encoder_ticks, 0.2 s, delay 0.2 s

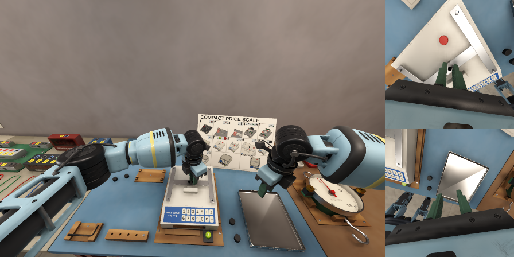R joints 98 55 -88 122 -92 90 -144, 379 -237 185, 1 0 -100, 51 -86 0, 33. L joints 88 11 -89 81 79 -87 16, 472 10 102, -1 0 -100, -80 -59 1, 14. Torso joints 507. Base. Camera 117 3 602, 84 3 -55, 3 -100 0
3159,2675,1046,3435,1006,3076,413,33,3054,2177,1036,2969,2949,1058,2233,14,507,0,0,2048

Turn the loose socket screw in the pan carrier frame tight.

3159,2675,1046,3435,1006,3076,412,33,3055,2176,1035,2969,2949,1059,2200,7,507,0,0,2048
